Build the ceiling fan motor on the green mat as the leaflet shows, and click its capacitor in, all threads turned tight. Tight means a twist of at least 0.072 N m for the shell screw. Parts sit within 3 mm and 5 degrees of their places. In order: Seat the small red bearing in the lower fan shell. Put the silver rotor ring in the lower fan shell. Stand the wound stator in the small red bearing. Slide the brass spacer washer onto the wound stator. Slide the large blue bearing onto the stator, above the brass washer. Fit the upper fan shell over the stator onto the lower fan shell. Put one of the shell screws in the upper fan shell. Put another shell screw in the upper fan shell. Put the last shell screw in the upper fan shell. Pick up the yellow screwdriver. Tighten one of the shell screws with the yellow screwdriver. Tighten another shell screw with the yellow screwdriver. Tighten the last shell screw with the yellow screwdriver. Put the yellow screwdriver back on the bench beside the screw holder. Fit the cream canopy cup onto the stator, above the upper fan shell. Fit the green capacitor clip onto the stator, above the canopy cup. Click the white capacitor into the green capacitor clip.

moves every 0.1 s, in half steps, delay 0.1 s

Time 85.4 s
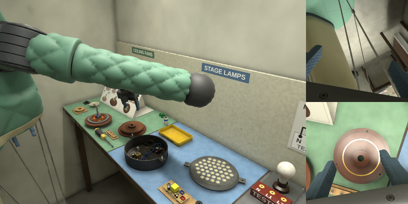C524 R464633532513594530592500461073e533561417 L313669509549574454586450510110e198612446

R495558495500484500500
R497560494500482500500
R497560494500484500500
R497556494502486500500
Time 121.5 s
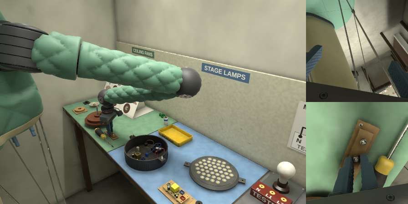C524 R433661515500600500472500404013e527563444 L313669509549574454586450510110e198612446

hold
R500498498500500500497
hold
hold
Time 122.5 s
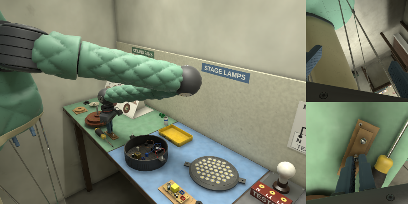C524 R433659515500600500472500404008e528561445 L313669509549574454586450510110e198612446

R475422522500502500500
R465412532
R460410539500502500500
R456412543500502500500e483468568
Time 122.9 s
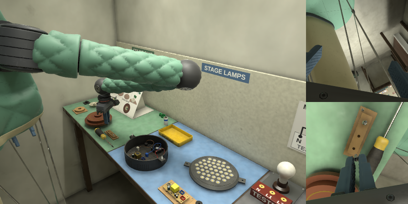C524 R428645520500600500471500404008e527556450 L313669509549574454586450510110e198612446

R453428548500504500500e478472575
R448442553500504500500
R439460559500504500500
R434474565500504500500
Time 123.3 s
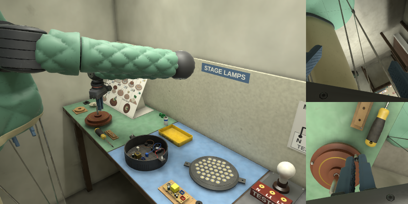C524 R418629530500600500468500405008e523551465 L313669509549574454586450510110e198612446

R430488570500504500500
R429494574500504500500e438510593
R430502570500506500500e439512585
R434508565e439516575
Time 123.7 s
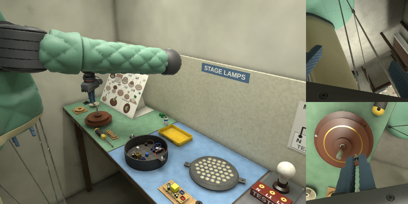C524 R403626545500600499466499406008e511553485 L313669510549574454586450510110e198612446

R444522554502504502500e443524560
R456538543
R470562529
R482578517502502500500
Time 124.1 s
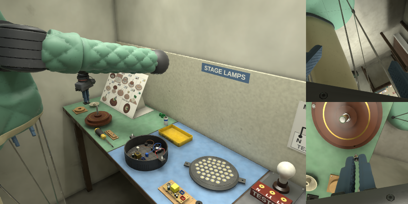C524 R391631558500600499463499407008e500557497 L313669510549574454586450510110e198612446

R495582505
R498576498
R501552496e488526500
R502528498
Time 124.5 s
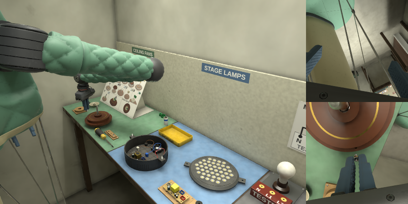C524 R388648560500600499462499407008e495566498 L313669509549574454586450510110e198612446

hold
hold
hold
hold
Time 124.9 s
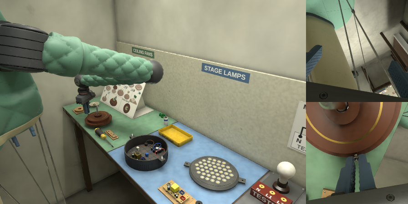C524 R388652560500600500462500407008e494568498 L313669509549574454586450510110e198612446

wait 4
R499500496498500500500
R500502498496500503500
R502504498492500503500
R502506498490500504500
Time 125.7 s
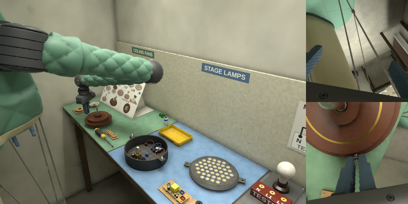C524 R388652560499600498462498407008e494568498 L313669509549574454586450510110e198612446

R500510498492500503500
R500512498496500503500
R501514496
R501512496
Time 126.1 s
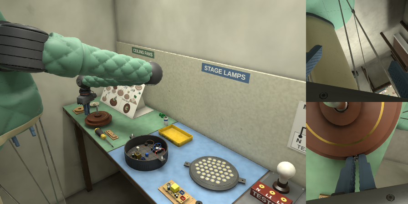C524 R388655560497600493462493408008e493570498 L313669510549574454586450510110e198612446

R500510498
R500506498
hold
hold
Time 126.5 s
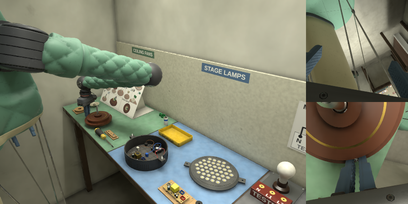C524 R388657560497600493462492408008e493571498 L313669509549574454586450510110e198612446

R502502498500500500508
hold
R500502498
hold
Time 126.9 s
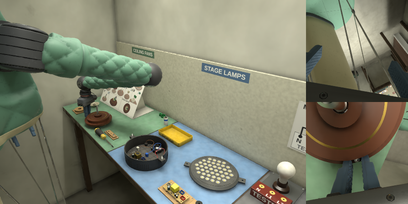C524 R388657560497600493462492408016e493571498 L313669510549574454586450510110e198612446

R500494498
R500484498
R500468498500500500504
R501450496
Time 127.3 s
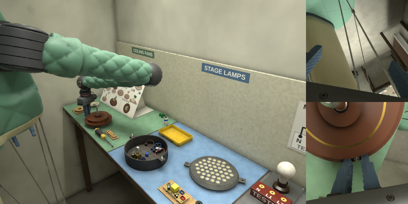C524 R388655560497600493462492408016e493571498 L313669510549574454586450510110e198612446

R502448498
R501462496e503478508
R499478496
hold
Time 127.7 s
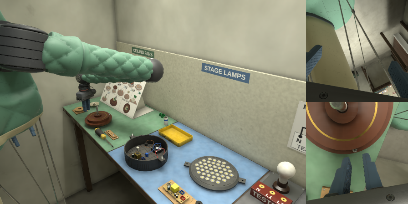C524 R388647560497600493462492408020e494566499 L313669509549574454586450510110e198612446

hold
R502498498
hold
R502490498
R502476498
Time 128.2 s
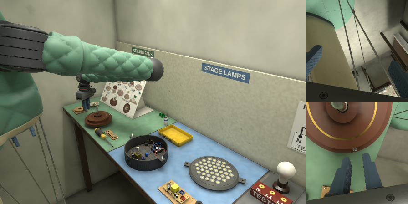C524 R388646560497600493462492408020e494565499 L313669510549574454586450510110e198612446

R503456495500498500500
R507436491500494500500
R515428481502486502500
R527436469502476500500
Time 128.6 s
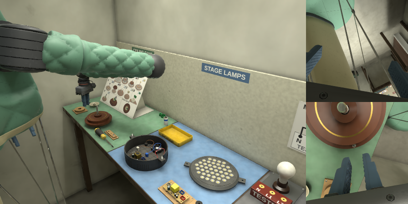C524 R389636560497600493465492407020e496561499 L313669510549574454586450510110e198612446

R541452453502462500500
R555468440502450500500e548458458
R564484429502442500500e554462445
R571492424502436500500e558464434
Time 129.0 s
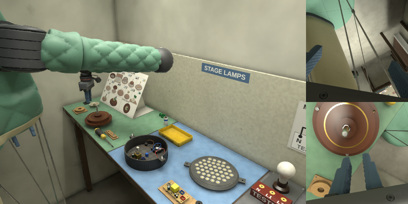C524 R399628550499600494494494400020e505553492 L313669509549574454586450510110e198612446

R570498422502434502500e557470426
R572500421502434502500
R569502424502436500500
R567510426502436500500
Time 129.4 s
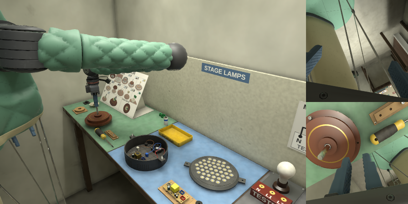C524 R414628534501600497541497409020e518546476 L313669509549574454586450510110e198612446

R562522431502440502500
R559538436502446502500e534494422
R553554441502450502500e527498431
R550568445500454502500
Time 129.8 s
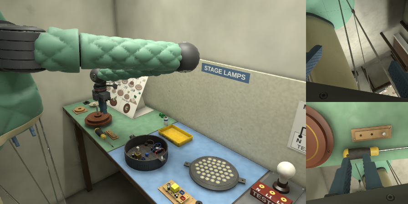C524 R427634520501600499575498433020e527543459 L313669509549574454586450510110e198612446

R545576450500458502500
R541576453502460500500
R532562462502468500500
R522542472500480500500
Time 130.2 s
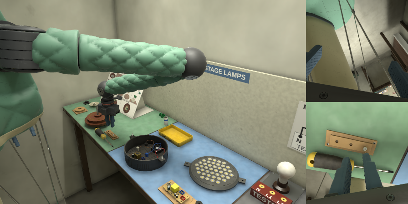C524 R436650510500600500591500459020e531545446 L313669509549574454586450510110e198612446

R514524484500488500500
hold
hold
hold
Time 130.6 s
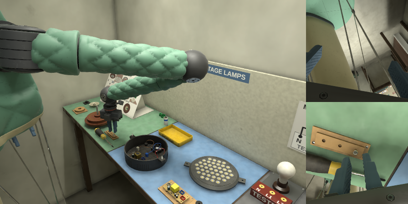C524 R439655508500600500594500466020e532547442 L313669509549574454586450510110e198612446

hold
hold
R498498498
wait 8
R500500498
R500504498
